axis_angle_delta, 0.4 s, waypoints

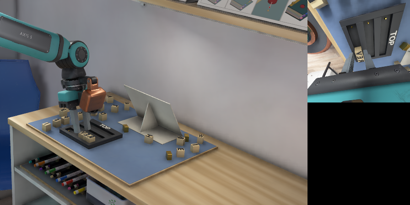R 543 -74 832, -1 -26 -96, 100 -4 0, 29. Camera -392 -1174 1490, 70 61 -36, 68 -73 7

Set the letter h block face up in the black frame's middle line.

position: 4.1 -4.0 1.6; rotation: 0.22 -0.32 -0.92 22.8
